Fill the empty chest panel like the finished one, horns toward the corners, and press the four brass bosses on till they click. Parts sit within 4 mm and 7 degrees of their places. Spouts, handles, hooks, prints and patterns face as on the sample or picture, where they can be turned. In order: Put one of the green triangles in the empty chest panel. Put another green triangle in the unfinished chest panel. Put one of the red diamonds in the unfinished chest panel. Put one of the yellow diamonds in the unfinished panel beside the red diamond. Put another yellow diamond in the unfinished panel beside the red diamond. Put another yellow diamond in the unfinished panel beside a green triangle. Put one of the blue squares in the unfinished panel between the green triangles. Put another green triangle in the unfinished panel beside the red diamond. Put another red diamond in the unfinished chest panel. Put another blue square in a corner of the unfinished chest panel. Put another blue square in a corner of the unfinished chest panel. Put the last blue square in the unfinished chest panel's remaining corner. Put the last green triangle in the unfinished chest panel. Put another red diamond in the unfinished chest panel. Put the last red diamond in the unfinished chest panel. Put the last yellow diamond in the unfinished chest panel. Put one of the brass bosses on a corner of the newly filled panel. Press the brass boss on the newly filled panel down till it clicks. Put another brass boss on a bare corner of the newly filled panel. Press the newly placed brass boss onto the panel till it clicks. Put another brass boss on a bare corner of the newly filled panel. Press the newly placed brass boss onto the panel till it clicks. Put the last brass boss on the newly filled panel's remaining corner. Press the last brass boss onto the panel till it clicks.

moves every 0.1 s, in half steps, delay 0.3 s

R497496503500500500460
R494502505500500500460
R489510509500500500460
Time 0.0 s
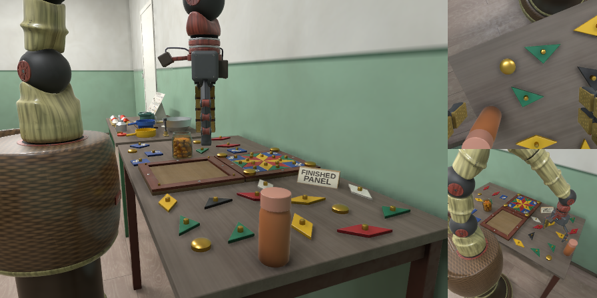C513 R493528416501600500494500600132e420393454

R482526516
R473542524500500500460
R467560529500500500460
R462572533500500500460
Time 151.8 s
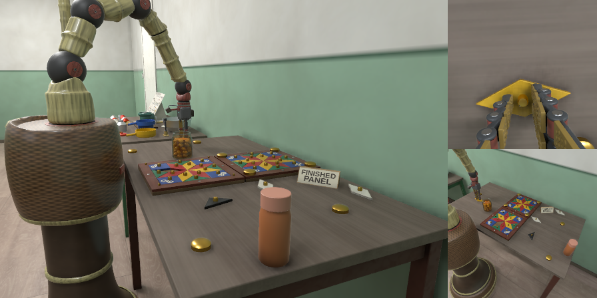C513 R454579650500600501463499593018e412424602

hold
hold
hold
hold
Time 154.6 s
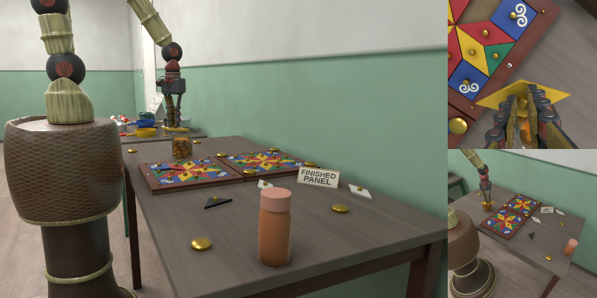C513 R453543570501600502409500542012e390392551

R498524393497470500500
R498546403497474500500
R499568419496478498500
R499586440496484498500
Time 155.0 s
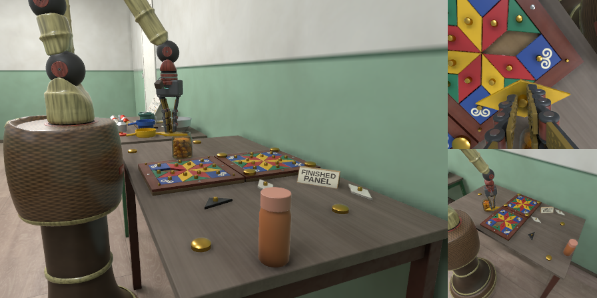C513 R452545548500600502402500522012e390392544

R499588462499490498500
R497580479499494498500
R498562489
R495542497
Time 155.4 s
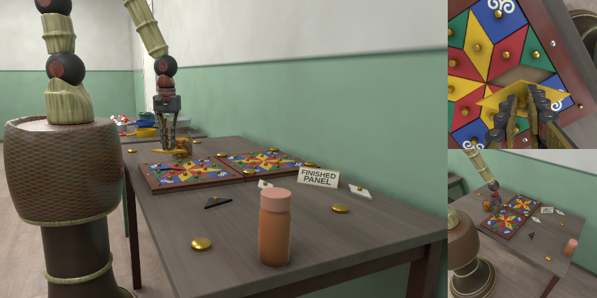C513 R452562535500600501401500510012e404400539

R496522498
hold
R499500498
hold
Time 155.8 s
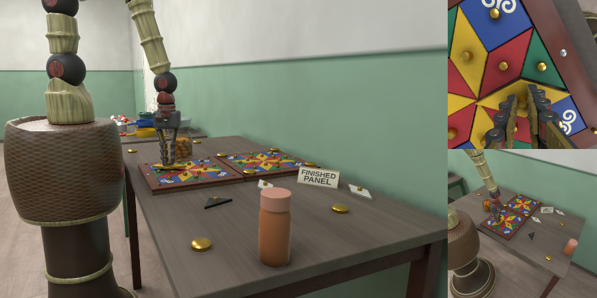C513 R452572534501600500400501509012e412406537

hold
R499500498500498500500
R499504498500496500500
R499508498
R499510498
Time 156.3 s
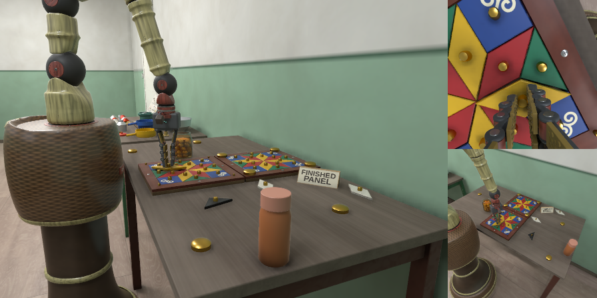C513 R452572533501600500400501509012e412406537

R499510498
R499510498500500500510
hold
hold
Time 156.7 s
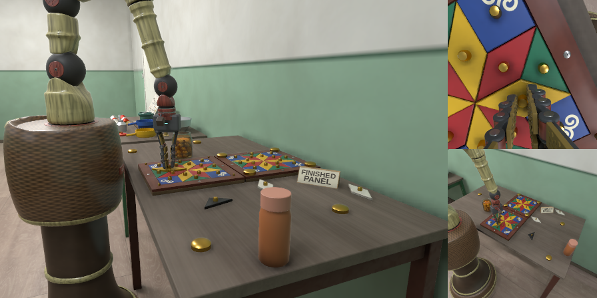C513 R452575533501600500400501507012e414408537

hold
hold
hold
R497494500
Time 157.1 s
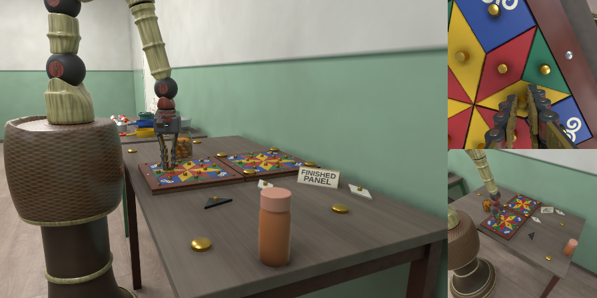C513 R452576533500600500400500507016e415409537

R497484500
R497470503500500500539
R487454516
R473444534
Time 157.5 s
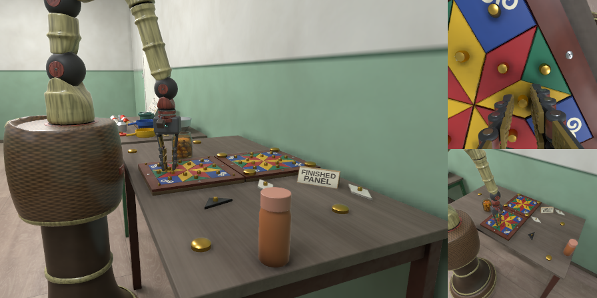C513 R452575533500600500400500507022e414408537

R458450558500502500500
R445466577500504500500
R438482588501504502500
R440492589503504500500
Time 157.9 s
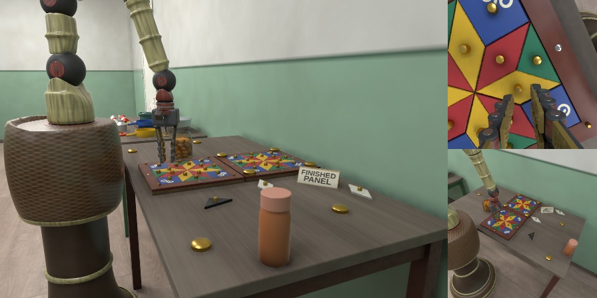C513 R449566538501600500400501508023e404401542

R438498588503504500500
R438498588501504502500
R436498588503504503500
R437498589504504502500
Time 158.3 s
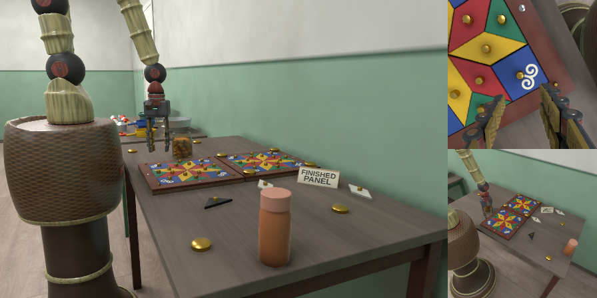C513 R437563557501600499401501511055e395398550

R436498588504504502500
R436498588
R437498589503504503500
R438500588
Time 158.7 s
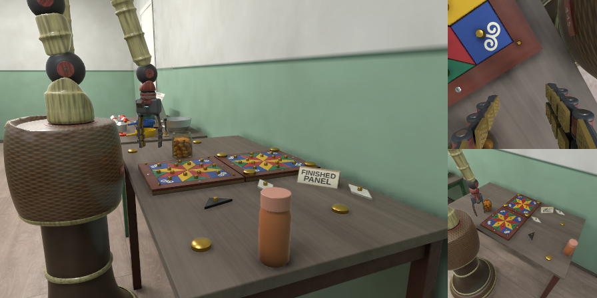C513 R425563576501600499401501514061e389397559

R438500588503504500500
R437498589503504500500
R437500589503504503500
R437504589503504503500
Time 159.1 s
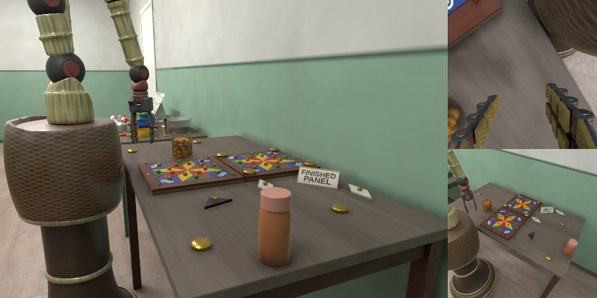C513 R413563594501600499401501516061e384397568

R440514586503504503500
R443524581503504503500
R456536562
R469544540
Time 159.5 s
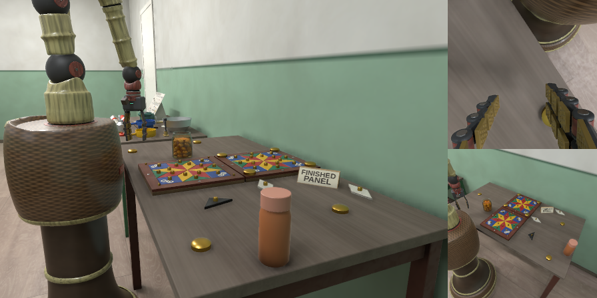C513 R400564613501600499402502519061e379400579

R484540519
R492528507
R497514500
hold
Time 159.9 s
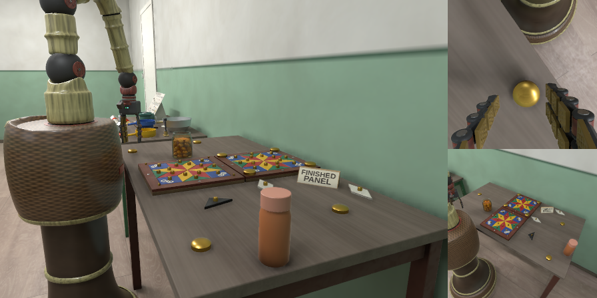C513 R392573626500600499402500521061e378406590

hold
hold
R499508498
R500518497
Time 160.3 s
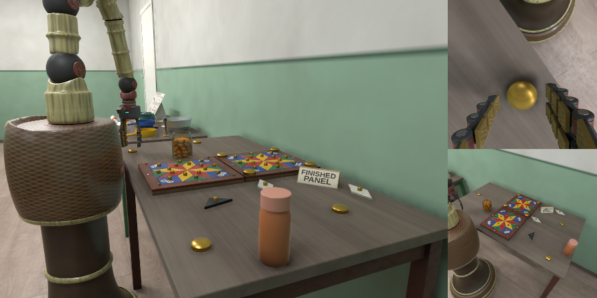C513 R392575626500600500402500521061e379408592

R500522497
R500520500502500499486
R499516498
R497510497
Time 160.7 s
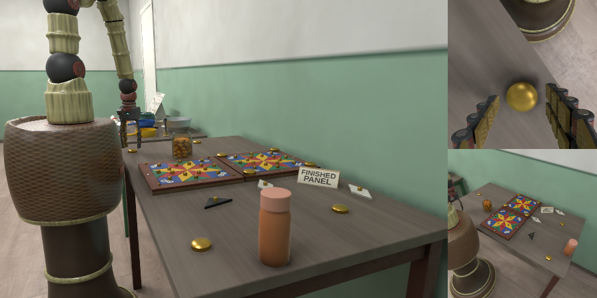C513 R392578626500600500402500520061e380410594

hold
hold
R499498498500500500460
R499498498500500500460
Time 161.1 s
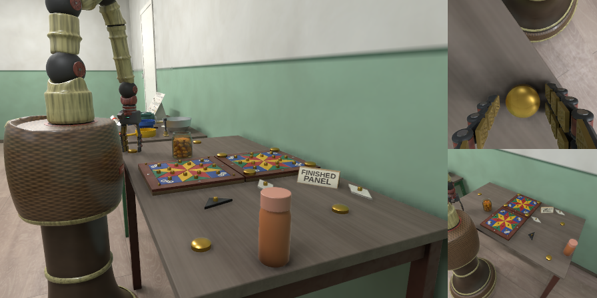C513 R392581626500600501402500521055e381412596

R499498498500500500460
R499498498500500500490
R499494498500500500490
R499484498500500500490
